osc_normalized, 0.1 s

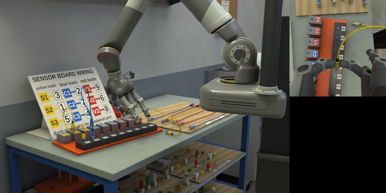R 524 -22 116, -13 -31 -94, -94 35 1, 6, tips 0 -17 158, 30 95 176, 0 12 159, -30 94 176. Base. Camera -159 1385 506, 38 -90 -20, -92 -39 1

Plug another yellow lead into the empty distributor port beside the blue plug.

[0.039, 0.063, -0.020, -0.154, 0.065, -0.008, 1.00, 0.000, 0.000, 0.000, 0.000, 0.000, 0.000, 0.000, 0.000, 0.000, 0.000, 0.000, 0.000, 0.000, 0.000, 0.000]
